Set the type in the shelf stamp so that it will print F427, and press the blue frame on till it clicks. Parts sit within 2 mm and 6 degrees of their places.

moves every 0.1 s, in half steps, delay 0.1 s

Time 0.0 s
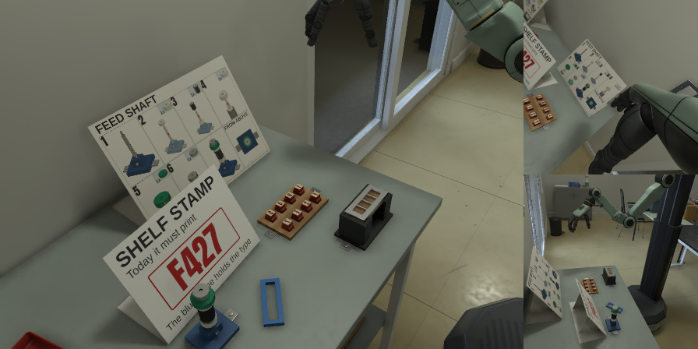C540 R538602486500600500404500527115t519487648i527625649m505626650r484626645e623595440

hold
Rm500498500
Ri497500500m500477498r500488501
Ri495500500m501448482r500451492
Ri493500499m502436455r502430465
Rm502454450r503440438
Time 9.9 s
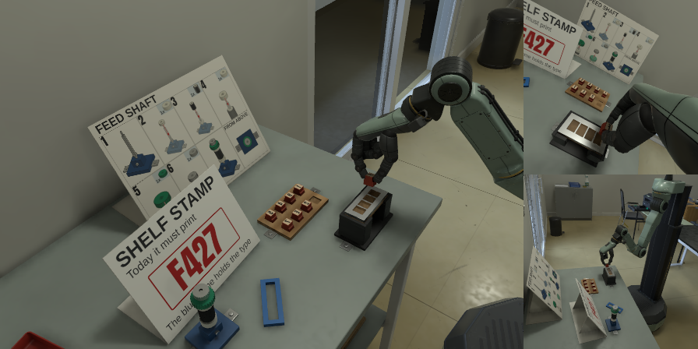C540 R551658431495598482424508565004t519540648i522572649m508554576r486552568e639658410

R506512494
hold
hold
hold
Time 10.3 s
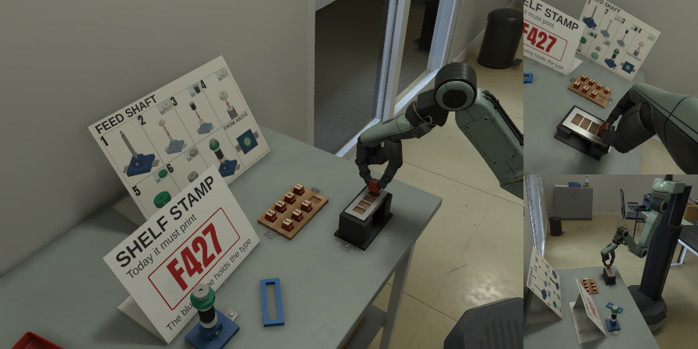C540 R552660430496598481424509565004t519540648i522572649m508554576r486552568e642659409

hold
R500502500
R502508500
R502512500
R500510502
R500508504500502500500
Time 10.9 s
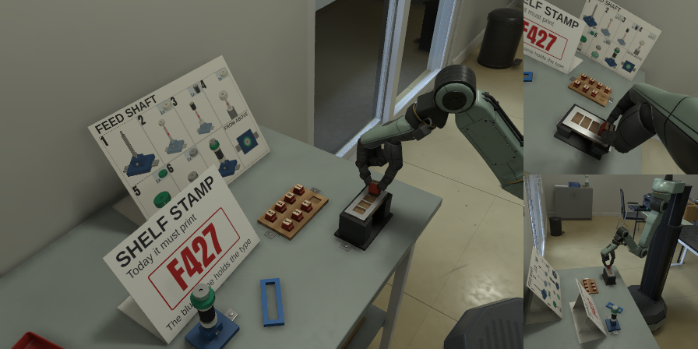C540 R552662430496598481424509565004t519540648i522572649m508554576r486552568e643660408

R500510504502502500500
R500508496514500498500
R500508490524500499500
R498510488526500499500
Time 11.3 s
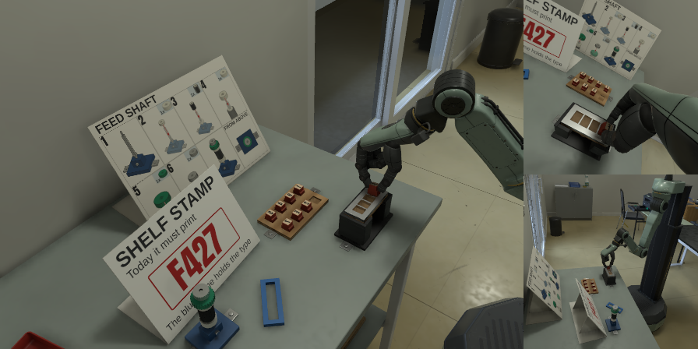C540 R552663430496599486425507565004t520540648i522572649m508554576r486552568e645660407

R500508490524500497500
R500506494514500498500
hold
hold
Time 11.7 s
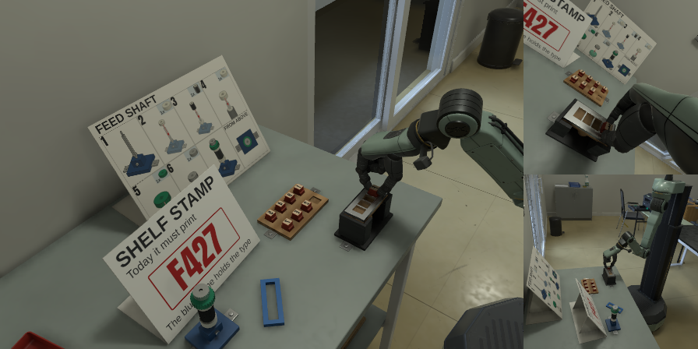C540 R552665429497600501425497566004t519540648i522572649m508554576r486552568e647661404

R500500500t503510497i501491497
hold
hold
hold
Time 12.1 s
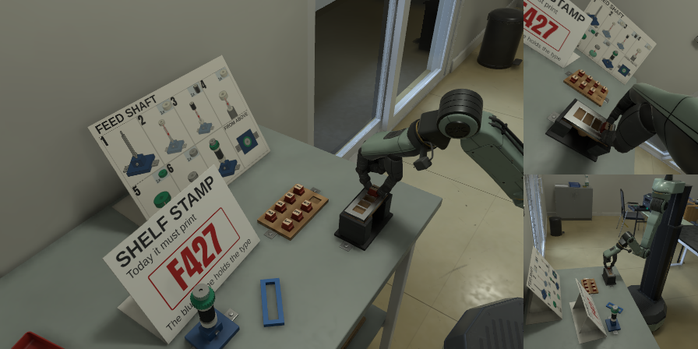C540 R552665429497600502425497566004t520540648i521572649m508554576r486552568e647661404

Rt502509498
R500504500t501505499i501496499
R500506500500498498500t499500500i500501500
R500506500t500499500
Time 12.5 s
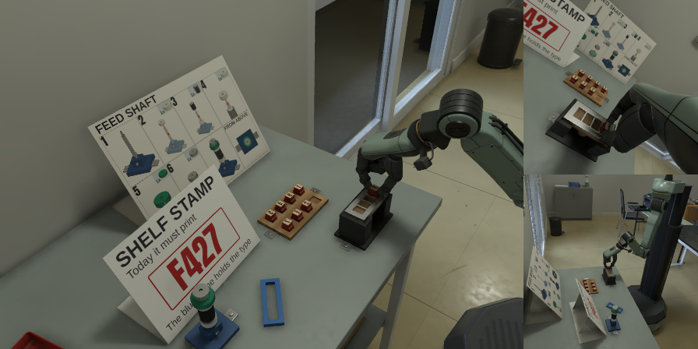C540 R552665429497600502425497566004t520540648i521572649m508554576r486552568e647661404

R500506500498498498500
R500506500498498498500t500498500i499500500
R500506500498498498500t500497500i500501500
R500504500498496498500t500492500i499506500m500500501r500499501
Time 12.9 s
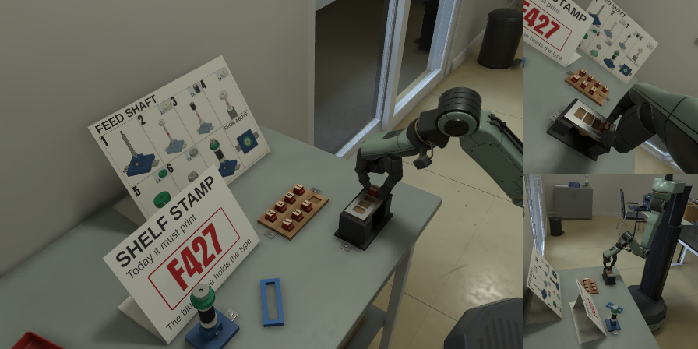C540 R552665429498600501424498565005t520540648i521574649m508554576r486552568e646661404

R500502500t500489501i499509500m500499506r500498505
R498488500500500498500t500489501i499511501m500499505r501497508
R494474502500500498500t500496501i499510501m500499508r501497508
R472470505i500502501m500500505r500499506
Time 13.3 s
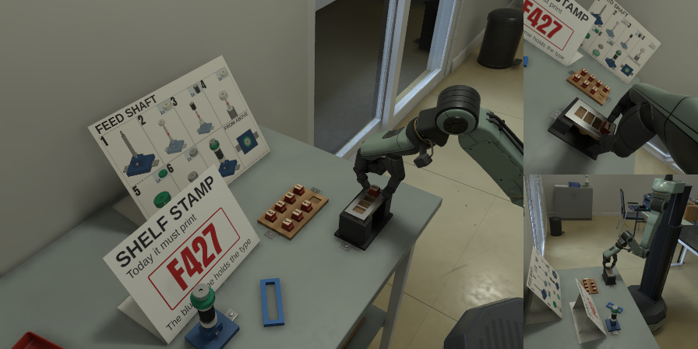C540 R552665429500600500423500563016t520531648i521579649m508553579r486550571e645660404

R448476509t500502500i500498500m500500507r500500504
R422488512i500496500m500499504
R404498513m500500503r500500502
R398500515m500500502
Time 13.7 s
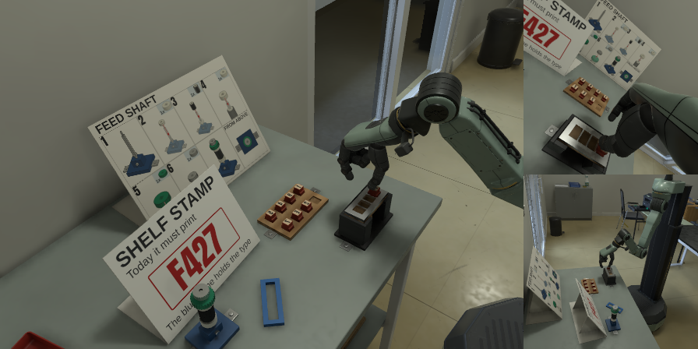C540 R544659430500600500423500563020t520529649i520584650m508552587r486549578e633656406

R398500515
R398502515
R398510513
R406530513
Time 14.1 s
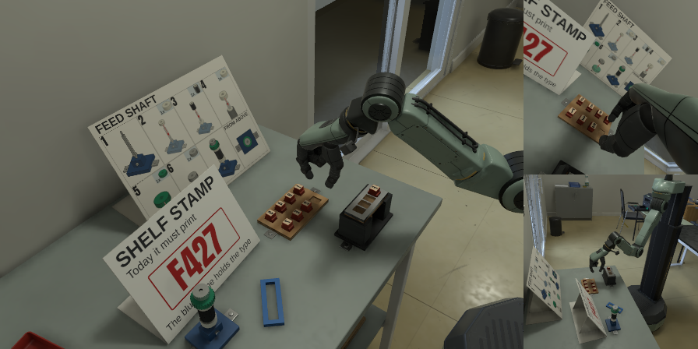C540 R518659434502600500423502563018t520530649i520582650m508552590r486549580e616647409

R416550512
R442562508
R468566503
R486554502
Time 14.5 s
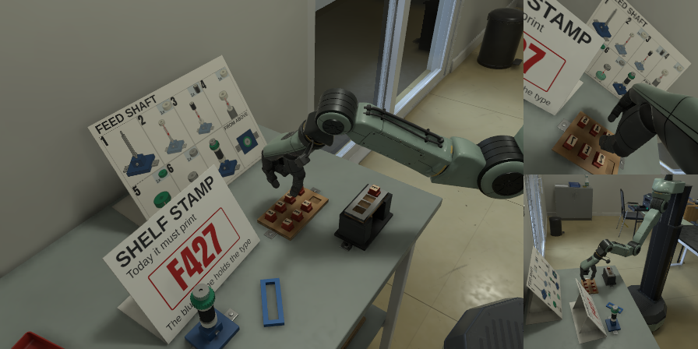C540 R500669436502600500423502563018t520530649i520582650m508552590r486549580e606639410

R498536500
R502520500
hold
hold
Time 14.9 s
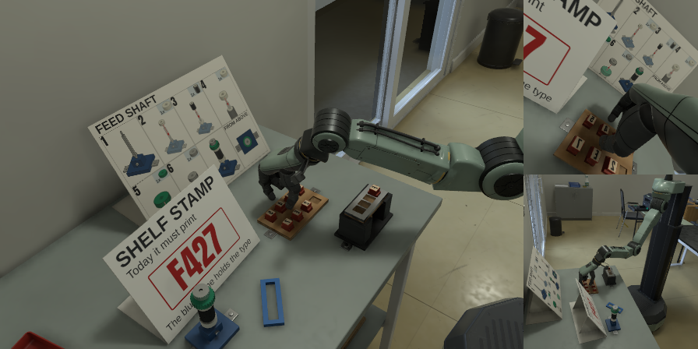C540 R498678437501600500423501563018t520530649i520582650m508552590r486549580e607640410

hold
hold
R500508502t500503500i500497500
R500514502t500506500i501493500
R500516502t500509500i501490500
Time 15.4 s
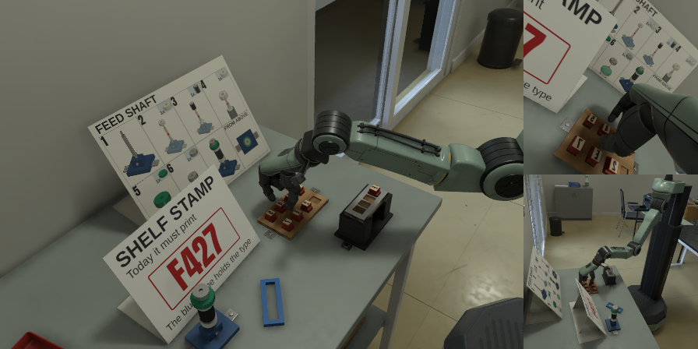C540 R498679437500600500423500563016t520531649i520581650m508552590r486549580e608640410

R500512500t500504500i501495500
R502508500t499503500i500496500
Rt500501499
Rt500505498i501493498m500500498r500500498
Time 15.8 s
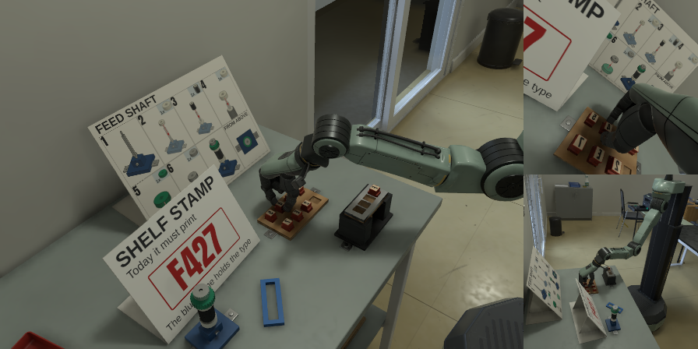C540 R498681437500600500423500563007t520537649i521574650m508552590r486549580e608641410

Rm500500496r500500496
Rt501506499
Rm500500496r500500496
Rm500500497r500501497
